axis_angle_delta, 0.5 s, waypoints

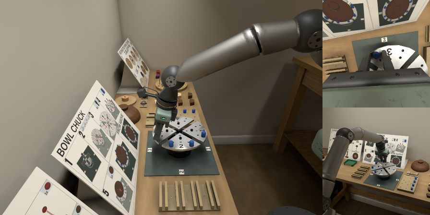R 740 -49 109, 26 -2 -97, -6 -100 0, 28. Base. Camera 715 541 556, 1 -87 -50, -100 0 -2

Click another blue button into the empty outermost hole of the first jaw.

position: -0.7 -1.3 3.2; rotation: 1.00 0.01 0.03 0.5
base: 0.0 0.0 0.0
